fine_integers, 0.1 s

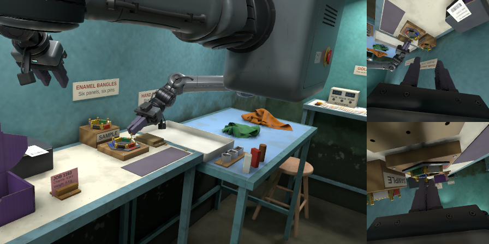R 505 -44 72, 0 88 -47, -100 0 0, 7. L 449 304 290, 37 -63 -68, 86 50 0, 34. Base. Camera -237 770 436, 52 -81 -28, -82 -56 9
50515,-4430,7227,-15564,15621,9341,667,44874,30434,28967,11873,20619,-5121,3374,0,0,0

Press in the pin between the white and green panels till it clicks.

50413,-4436,6566,-15572,15640,9350,0,44871,30435,28967,11873,20619,-5121,3374,-10,14,0
